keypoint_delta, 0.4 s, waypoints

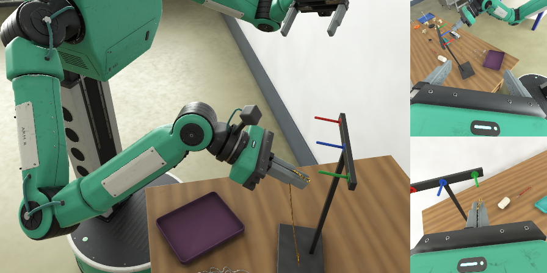R 167 489 442, 89 39 -25, -26 -1 -96, 1. L 239 383 818, -43 50 -75, -72 30 62, 110. Camera 1621, 0 66 75, 100 0 0

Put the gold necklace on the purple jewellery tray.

R439476575459563499460564508 L500500500500500500500500500
